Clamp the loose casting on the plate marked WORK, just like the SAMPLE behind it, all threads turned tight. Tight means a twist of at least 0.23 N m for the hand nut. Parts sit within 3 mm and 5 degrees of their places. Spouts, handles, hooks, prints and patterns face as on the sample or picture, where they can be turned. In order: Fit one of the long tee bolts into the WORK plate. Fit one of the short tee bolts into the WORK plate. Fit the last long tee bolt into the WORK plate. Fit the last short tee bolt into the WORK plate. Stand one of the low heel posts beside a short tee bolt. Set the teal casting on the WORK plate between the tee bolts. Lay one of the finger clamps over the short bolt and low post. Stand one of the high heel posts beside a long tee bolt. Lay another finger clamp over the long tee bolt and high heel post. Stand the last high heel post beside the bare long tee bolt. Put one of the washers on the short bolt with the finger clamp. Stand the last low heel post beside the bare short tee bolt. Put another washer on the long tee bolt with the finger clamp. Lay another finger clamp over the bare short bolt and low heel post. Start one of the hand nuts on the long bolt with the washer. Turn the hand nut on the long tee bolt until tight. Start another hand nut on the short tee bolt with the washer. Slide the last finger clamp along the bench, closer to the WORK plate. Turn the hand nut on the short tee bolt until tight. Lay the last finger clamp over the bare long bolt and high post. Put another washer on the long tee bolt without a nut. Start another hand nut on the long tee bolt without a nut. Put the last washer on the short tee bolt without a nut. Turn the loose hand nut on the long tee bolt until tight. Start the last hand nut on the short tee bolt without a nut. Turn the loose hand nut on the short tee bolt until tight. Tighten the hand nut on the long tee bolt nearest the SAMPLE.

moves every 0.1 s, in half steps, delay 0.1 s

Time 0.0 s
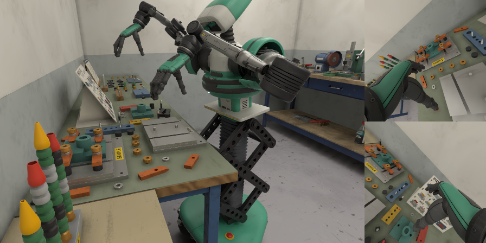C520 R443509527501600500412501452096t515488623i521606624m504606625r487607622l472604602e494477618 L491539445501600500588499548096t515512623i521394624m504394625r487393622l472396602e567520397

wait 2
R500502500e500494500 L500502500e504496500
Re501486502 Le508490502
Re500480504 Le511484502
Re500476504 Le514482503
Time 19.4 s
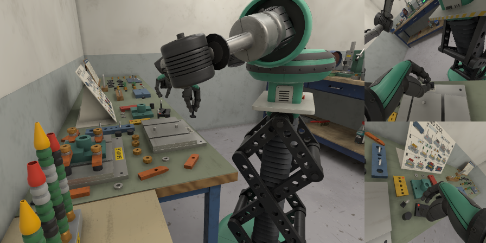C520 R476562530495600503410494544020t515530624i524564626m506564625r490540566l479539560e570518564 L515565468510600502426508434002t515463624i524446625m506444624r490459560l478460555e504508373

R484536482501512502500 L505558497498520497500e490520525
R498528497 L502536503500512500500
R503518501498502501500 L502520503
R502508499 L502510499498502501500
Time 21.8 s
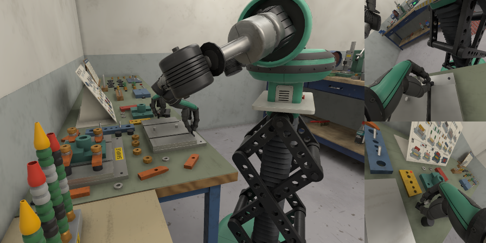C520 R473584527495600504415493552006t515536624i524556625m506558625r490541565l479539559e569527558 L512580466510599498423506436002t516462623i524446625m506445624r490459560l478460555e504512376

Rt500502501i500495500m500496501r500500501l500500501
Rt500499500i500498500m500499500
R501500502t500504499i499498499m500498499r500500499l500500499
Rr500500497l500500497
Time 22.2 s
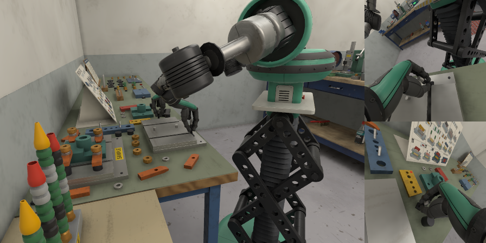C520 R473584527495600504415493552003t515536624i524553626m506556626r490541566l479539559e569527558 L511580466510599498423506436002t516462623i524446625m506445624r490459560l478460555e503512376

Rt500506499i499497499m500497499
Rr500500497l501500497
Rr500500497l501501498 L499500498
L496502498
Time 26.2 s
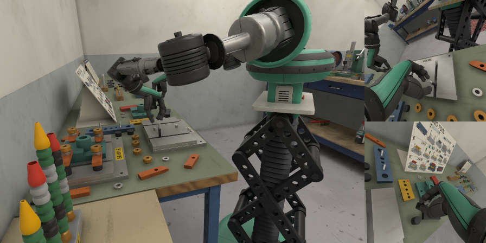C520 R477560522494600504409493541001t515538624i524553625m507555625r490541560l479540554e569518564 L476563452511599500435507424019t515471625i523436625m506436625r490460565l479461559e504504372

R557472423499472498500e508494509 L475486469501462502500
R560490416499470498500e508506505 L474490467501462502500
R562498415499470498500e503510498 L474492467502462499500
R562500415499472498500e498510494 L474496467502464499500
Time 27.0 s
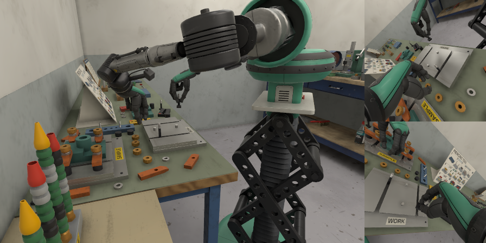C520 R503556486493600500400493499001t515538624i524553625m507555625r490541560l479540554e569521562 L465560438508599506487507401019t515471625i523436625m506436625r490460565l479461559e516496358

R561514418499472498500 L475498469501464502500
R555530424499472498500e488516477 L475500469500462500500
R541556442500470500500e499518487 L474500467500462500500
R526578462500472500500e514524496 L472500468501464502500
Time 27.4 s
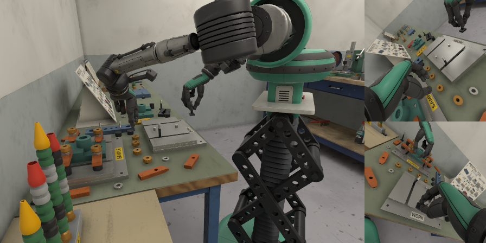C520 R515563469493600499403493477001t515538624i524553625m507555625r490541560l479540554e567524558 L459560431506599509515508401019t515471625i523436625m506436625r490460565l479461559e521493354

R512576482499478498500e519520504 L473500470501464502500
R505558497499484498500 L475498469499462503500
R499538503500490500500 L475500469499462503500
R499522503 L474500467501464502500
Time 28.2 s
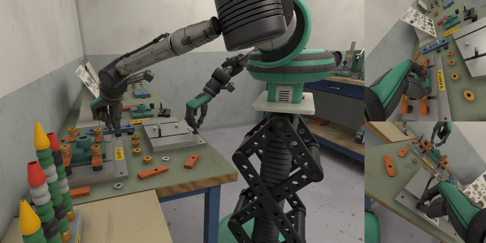C520 R516577467494600498407494465001t515538624i524553625m507555625r490541560l479540554e571528558 L447560417498600509565508425019t515471625i523436625m506436625r490460565l479461559e528486350

L474500467501462502500
L474498467499464503500
L473498470498464501500
L473500470498462501500
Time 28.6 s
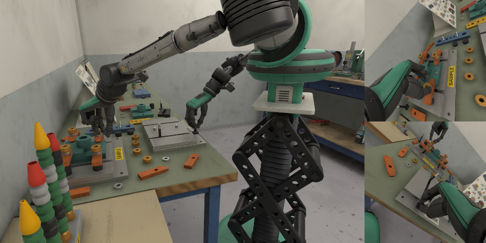C520 R516577467494600498407494465001t515538624i524553625m507555625r490541560l479540554e571528558 L441560410495600508583509446019t515471625i523436625m506436625r490460565l479461559e530485349

L473500470499462503500
L475500469499462503500
L475498469498462501500
L473498470498462501500
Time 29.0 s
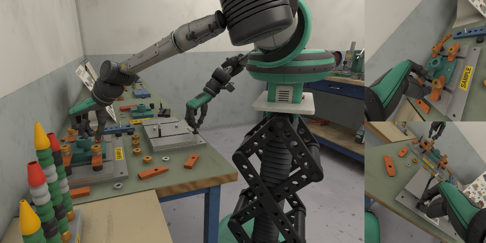C520 R516577467494600498407494465001t515538624i524553625m507555625r490541560l479540554e571528558 L435560403492600505595510471019t515471625i523436625m506436625r490460565l479461559e529485350

L472498468499462503500
L472500468499462503500
L475500469500462500500
L474500471500462500500
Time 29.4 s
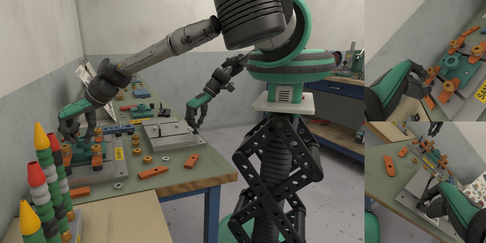C520 R516577467494600498407494465001t515538624i524553625m507555625r490541560l479540554e571528558 L429560396490599502599510499019t515471625i523436625m506436625r490460565l479461559e527487351

L473498470498462501500
L473498470498462501500
L473500470498462501500
L473500470498462501500
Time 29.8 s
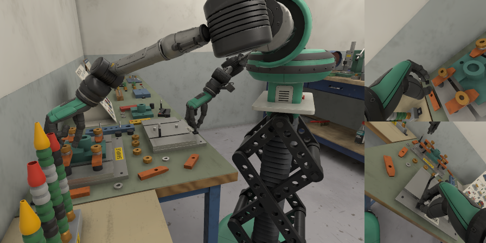C520 R516577467494600498407494465001t515538624i524553625m507555625r490541560l479540554e571528558 L423560389489599499596511527019t515471625i523436625m506436625r490460565l479461559e522491353

L473500470498462501500
L473500470498462501500
L473500470497464499500
L477500472497466499500
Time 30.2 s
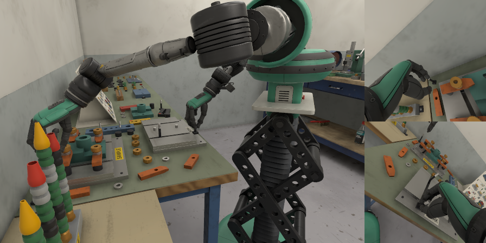C520 R516577467494600498407494465001t515538624i524553625m507555625r490541560l479540554e571528558 L417560382490599494584512553019t515471625i523436625m506436625r490460565l479461559e517496357

L486500483498478501500
hold
hold
hold
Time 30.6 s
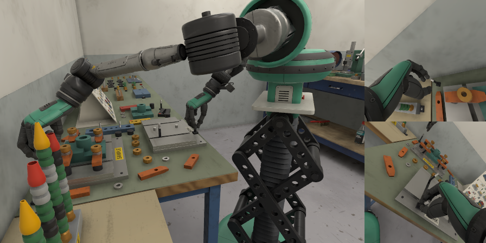C520 R516577467494600498407494465001t515538624i524553625m507555625r490541560l479540554e571528558 L415561380490599493578512561019t515471625i523436625m506436625r490460565l479461559e515498359

hold
hold
R500500500498498501500 L485504488500484500500e484504515
R500498500 L473508477500470500500
L469508475498464501500
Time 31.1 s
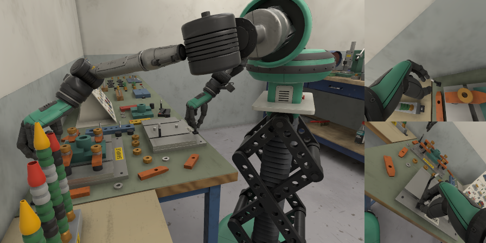C520 R516577467493600497407493464001t515538624i524553625m507555625r490541560l479540554e571528559 L413561378491599492573512567019t515471625i523436625m506436625r490460565l479461559e511500363

L475512473497464499500
L483514480497470499500
L492516491498478501500
L498514497500488500500
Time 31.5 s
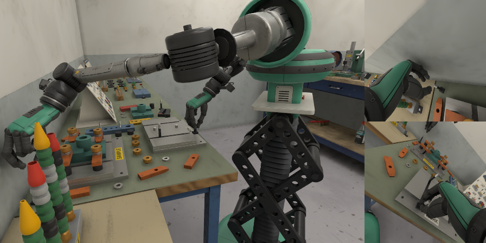C520 R516577467494600497407493464001t515538624i524553625m507555625r490541560l479540554e571528559 L409564373493599489556513582019t515471625i523436625m506436625r490460565l479461559e505504370

L502512499500494500500
L502508499
hold
hold
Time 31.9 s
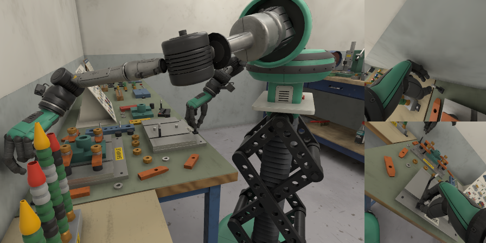C520 R516577467493600497407493464001t515538624i524553625m507555625r490541560l479540554e571528559 L409566373494599488552513585019t515471625i523436625m506436625r490460565l479461559e505505371

hold
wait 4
R492506498499508498500 L501518502
R485512495496516498500 L502536503
R490514495 L501544502
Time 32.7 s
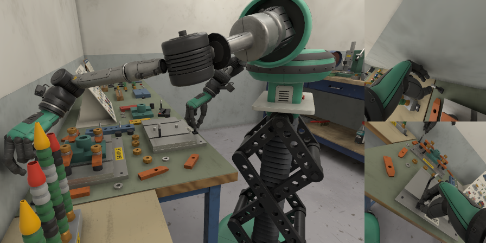C520 R516578467494600497406493466001t515538624i524553625m507555625r490541560l479540554e571529558 L409568373494599488552513584019t515471625i523436625m506436625r490460565l479461559e504505372

R496510498500504500500 L500542500
R500506500 L501542502
L501538502
R498502501 L502532499
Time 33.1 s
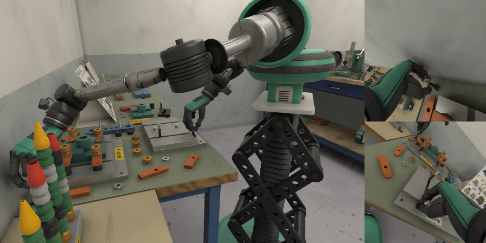C520 R514580466494600496404494471001t515538624i524553625m507555625r490541560l479540554e571531556 L409578373494599488552513584019t515471625i523436625m506436625r490460565l479461559e504510375

R494502499 L500524500t500496500i500503500m500503500
R493500497 L500516500t500494500i500505500m500505500
R493500497 L501510502m500505500
R492502498 L500506500t500497499i500501500m500501500
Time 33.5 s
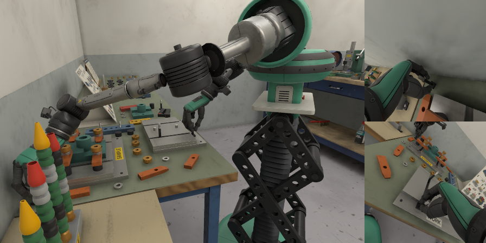C520 R513580466494600496404494471001t515538624i524553625m507555625r490541560l479540554e570531555 L409583373494599488552513584012t515466625i523439625m506440625r490460565l479461559e503512376

R492500498 Lt500495498i500502499m500502499r500499498l500499498
Li500502499m500502499r500500497l501500497
R497502499 L500500500l501500497
Lt500498500r500500497l500500498
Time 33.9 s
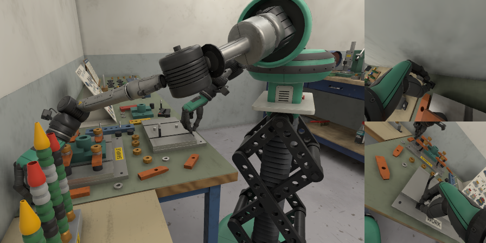C520 R512580466494600496404494471001t515538624i524553625m507555625r490541560l479540554e570531555 L409584373494599488552513584005t515462623i523442625m506442625r490460563l479461557e503512376

R500500500 Ll500499498
hold
Li500501500r499499499
hold
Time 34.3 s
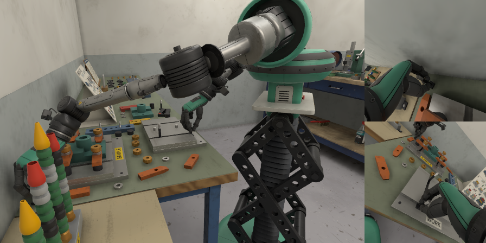C520 R512580466494600496404494471001t515538624i524553625m507555625r490541560l479540554e570531555 L409584373494599488552513584004t515461623i523442625m506442625r490460561l479460555e503512376

R497500499
R496500498 Lm500501500
R493500497
R491500497
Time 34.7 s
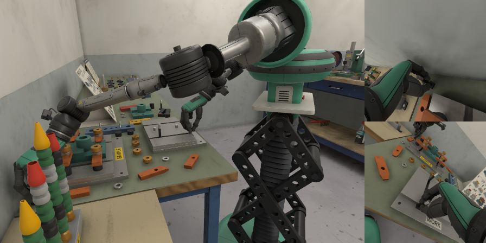C520 R511580465494600496404494471001t515538624i524553625m507555625r490541560l479540554e569531554 L409584373494599488552513584004t515461623i524442625m506442625r490459560l479460555e503512376

R486500497
R482500495
R473500491
R465500490
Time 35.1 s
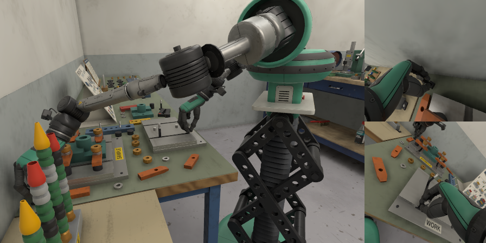C520 R508580464495600496404494471001t515538624i524553625m507555625r490541560l479540554e567531552 L409584373494599488552513584004t515461623i524442625m506443625r490459560l479460555e503512376

R470500491e481492486
R477500494
R485500495 Li500501500
R491500497
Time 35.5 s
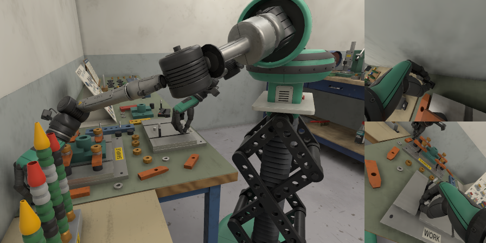C520 R502580462495600496404494471001t515538624i524553625m507555625r490541560l479540554e564530549 L409584373494599488552513584004t515461623i524442625m506443625r490459560l479460555e503512376

hold
R497500499t501504499m500499500 Lt500498500
Rt500501500i500499500
Rt500499500i500501500m500501500 Li499502500
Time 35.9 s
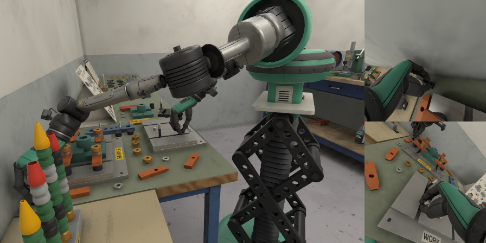C520 R501580462494600496404494471001t515538624i524553625m507555625r490541560l479540554e563530549 L409584373494599488552513584004t515461624i524442625m506443625r490459560l479460555e503512376

Rt500499500i500501500 Lt500498499m500502499
R500500500t500498500i500502500m500502500
Rt500497500i500503500m500503500
Rt500494500i500508500m500507500r500500501l500500501 Lt500497499i500502499m500501500
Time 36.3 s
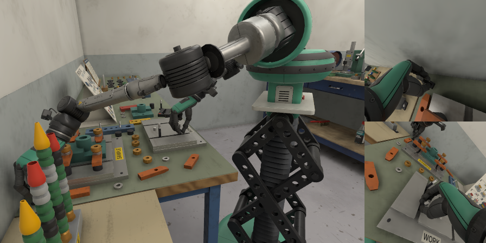C520 R501580462494600496404494471005t515536624i524555626m507557625r490541560l479540554e563530549 L409584373494599488552513584003t515461624i523443625m506443624r490459560l479460555e503512376

Rt500494500i500509500m500507500r500500502l500500502
Rt500496500l500500503
Rr500500502
R500492500r499500502l500500502 L500492500
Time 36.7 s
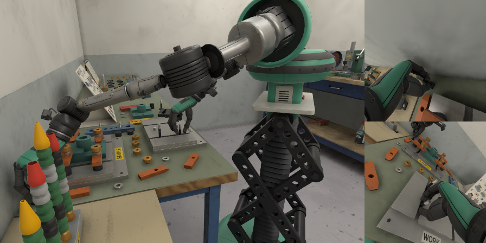C520 R501580462494600496404494471019t515530624i524563626m507564625r490541562l479540556e563530549 L409584373494599488552513584003t515461623i523443625m506443625r490459560l479460555e503512376

R500478500i499500500 L501478502
R499458503r500500502l500500501 L504456502
R500436504 L512436507
R497428521499502498500l500499501e492466522 L522420512500504500500
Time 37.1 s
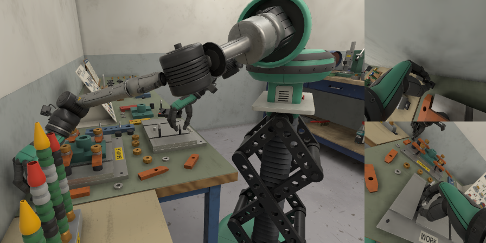C520 R500574462494600496404494471020t515530624i523564626m507564625r490541564l478540558e562527550 L410578374494599488552513584003t515461623i523443625m506443625r490459560l479460555e505508373

R489432553499504498500r500499501 L533410522500512500500
R483446580500506500500 L544416536500518500500
R479470597500508500500l501500501 L553434556500520500500
R476490603500508500500 L559456574499522498500
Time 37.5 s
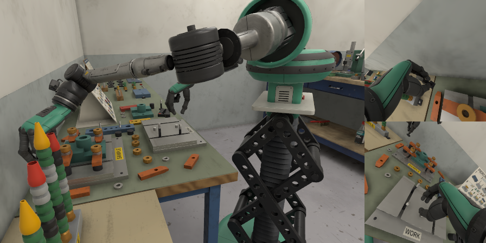C520 R497561475494600496403493475020t515529624i523564626m507564625r490540566l478539559e566520560 L417560380492599489560514579003t515461623i523443625m506443625r490459560l479460555e511500363

R476498606500508500500 L563478583501522497500
R474500607500508500500e544478546 L563492586502522499500
R473500606502508499500e540476541 L564498587502522499500
R475500604502508499500e541480533 L565500589501522497500
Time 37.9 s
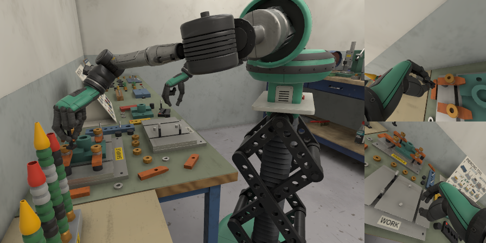C520 R492561498494600497402494481020t515529624i523564626m507564625r490540566l479539560e576516570 L431556398490599490572514568003t515461623i523443625m506443625r490459560l479460555e514498360

R477500605500508500500e537482528 L562502589501522497500
R476500606500510500500 L563502590500522500500
R476500606500510500500 L563502590500522500500e488508510
R475500604501508502500 L561500587502522499500
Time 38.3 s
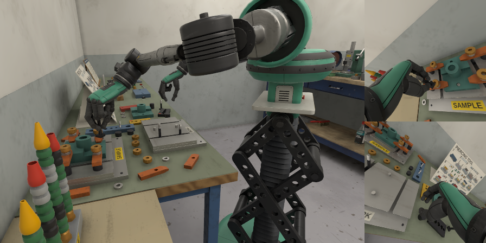C520 R486561521495600497401494487020t515529624i523564626m507564625r490540566l479539560e584512576 L444556417489599492582514556003t515461623i523443625m506443625r490459560l479460555e512499361

R475500604501508502500 L561498587502522499500
R475500604500508500500 L564500587499522498500
R476500606500508500500 L562500589500522500500
R475500604500508500500 L562500589502522499500
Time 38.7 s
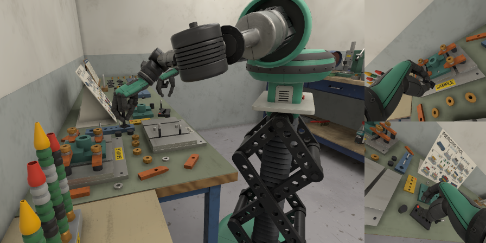C520 R481561544494600498400494493020t515529624i523564626m507564625r490540566l479539560e587510578 L458556436488599494590514541003t515461623i523443625m506443625r490459560l479460555e507504368

R476500603502508499500 L561500587502520499500e469526548
R476504603503508501500 L561500587500520500500e468526557
R476512603501508502500 L561498587500522500500
R480522587501508502500 L562500589501522497500
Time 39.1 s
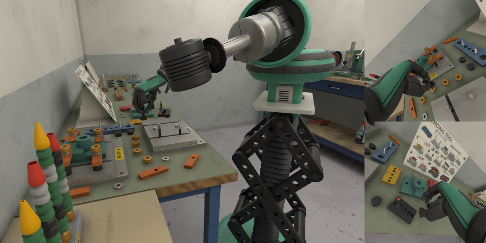C520 R476562565495600499400495498020t515529624i523564626m507564625r490540566l479539560e586510578 L469556453487599496595514529003t515461623i523443625m506443625r490459560l479460555e502509376

R487534554 L561500587499522498500
R494536523500504500500 L563500586500522500500t501497500e477526579
R500528507 L563500586502522499500e481522581
R500516500e500500500 L561500587502522499500e488522584
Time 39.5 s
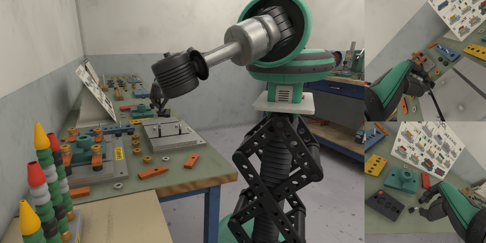C520 R473569578495600498400495503020t515529624i523564626m507564625r490540566l479539560e583512575 L485556474487599498599513510003t515461624i523443625m506443625r490459560l479460555e496517397

R501508497 L561498587500522500500e493520588
R500502500 L561504587500522500500e499518587
L561518584502522499500e504518581
L552538573502522499500e510520563
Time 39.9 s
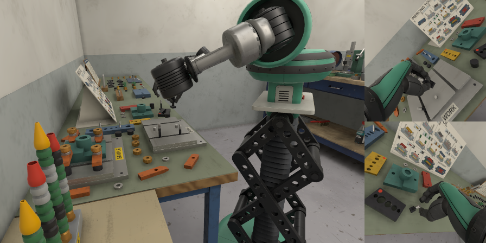C520 R473571578494600499400494503020t515529624i523564626m507564625r490540566l479539560e583512575 L498557493487599500599513494003t516461624i523443625m506443625r490459560l479460555e495521416

L537568550500522500500e513524532
L523580528501520502500e513524506
L508570509503516501500e510518489
L500552500502510499500e505512482
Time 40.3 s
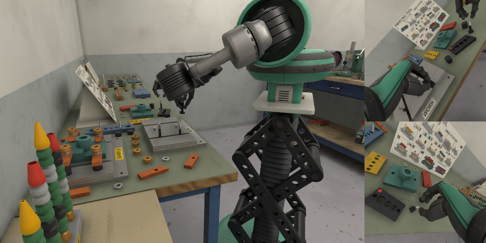C520 R473571578494600499400494503020t515529624i523564626m507564625r490540566l479539560e583512575 L505571504487599502597514479003t516461624i524443625m506443625r490459560l479460555e498526420

L498532497e504506488
L499516498502502499500
L502508499
L502504499500500500500
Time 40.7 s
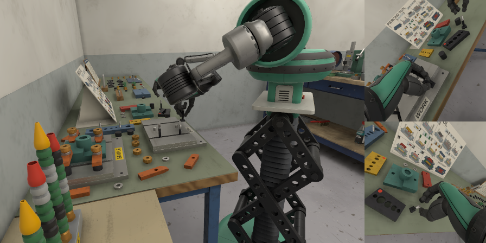C520 R473571578494600499400494503020t515529624i523564626m507564625r490540566l479539560e583512575 L505577503487599503596513475003t516461624i524443625m506443625r490459560l479460555e498527418

L500500500
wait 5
R501498502
hold
hold
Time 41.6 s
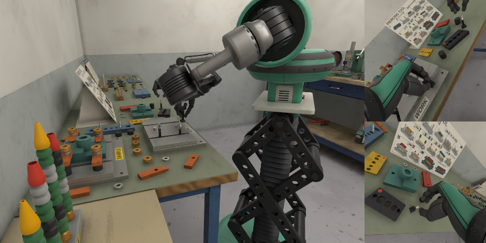C520 R473571578494600499400494503020t515529624i523564626m507564625r490540566l479539560e583512575 L505577503487599503596513476003t516461624i524443625m506443625r490459560l479460555e498527418

hold
L495504496496500493500
R500502500 L490510492493500485500
R499522498501500502500 L491510494495500489500
R501540497504500502500 L495508496
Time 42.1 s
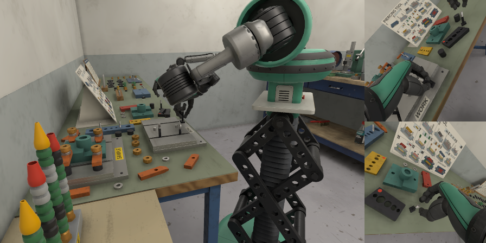C520 R473571578494600499400494503020t515529624i523564626m507564625r490540566l479539560e583512575 L505579503493600501597507475003t516461624i524443625m506443625r490459560l479460555e498527417

R502546499 L500506500
R501542502 L500504500
R501534502 L499500498
R502524499t500502500i500497500m500497500 L496500498
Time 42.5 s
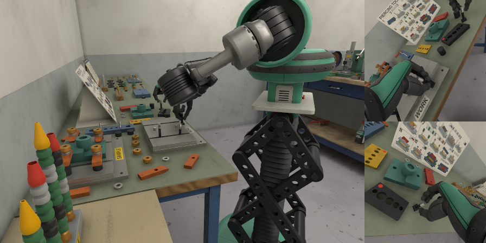C520 R473581578493600500400493503020t515529624i523564626m507564625r490540566l479539560e582516573 L504580502494600500597506475003t516461624i524443625m506443625r490459560l479460555e499527416

R500516500t500505500i500495500m500495500 L493500497
R500510500i500494500 L492498498
R500506500t500504500m500497500 L493498497
Rt500503499i500497499m500498499r500500499l500500499 L493500497
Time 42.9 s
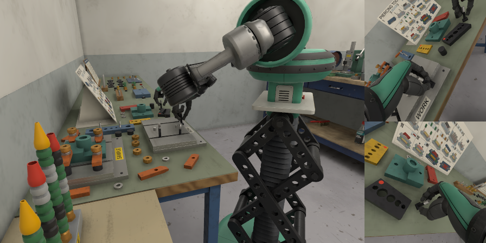C520 R473584578493600500400493503012t515533624i523560626m507560625r490540566l479539560e582517573 L503580502494600500597506475003t516461624i524443625m506443625r490459560l479460555e498527416

Rt500501500i500497500m500498500r500500501 L494500499
R500500500t500503500i500495500m500496500
Rr500500501 L499498498
Rt500504500i500494499m500495500
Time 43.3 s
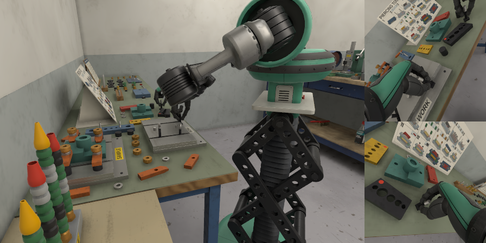C520 R473585578493600500400493503005t515536624i524555626m507556625r490540566l479539559e581517572 L502580501494600500597506475003t516461624i524443625m506443625r490459560l479460555e498527415

Rt500499500i500499499m500495500l500500501
Rt500503499i499498499m500499499r500500499l501500500 L500500500
R502500499t500506498r500500497l500500498
Rt500506498
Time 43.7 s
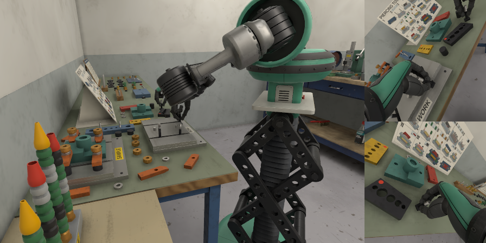C520 R473585578493600500400493503003t515536625i524553625m507554626r490540566l479539560e581517572 L501580501494600500597506475003t516461624i524443625m506443625r490459560l479460555e498527415

Rr500500497l500500497 L500500500
Rt501503499i500497499m499498499r500500497 L496500498t500496499m500501500
Rr500501498l500501498 L492500498
L489500498
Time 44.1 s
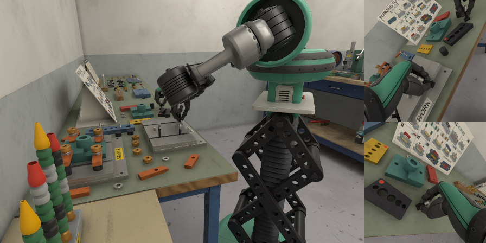C520 R473585578493600500400493503002t515537624i524554625m506555625r490540562l479539556e582517572 L501580501494600500597506475003t516460624i524443625m506443625r490459560l479460555e498526414

L485500495
L478500492
L469500489
L458500487
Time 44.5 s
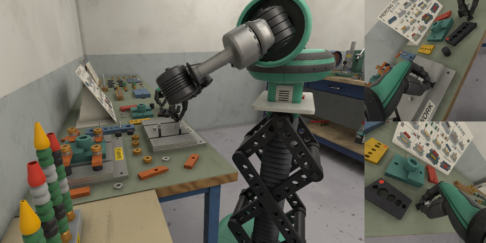C520 R473585578493600500400493503002t515537624i524553625m506555625r490541561l478540555e582517572 L498580500494600500597506475002t516460624i524443625m506443625r490459560l479460555e498526413

L453500485e492482477
L449500483e491480475
L449500483
L450500485
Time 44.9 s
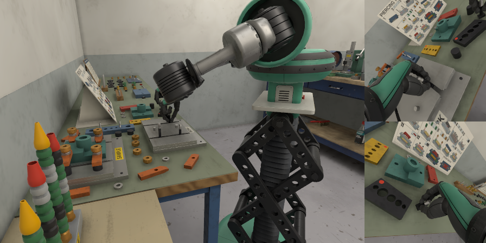C520 R473585578493600500400493503002t515537624i524553625m506555625r490541561l478540555e582517572 L488580497494600500597506475002t516460624i524442625m506443625r490459560l479460555e496522408

L450500485
L450500485500502500500
L454500484
L464500488
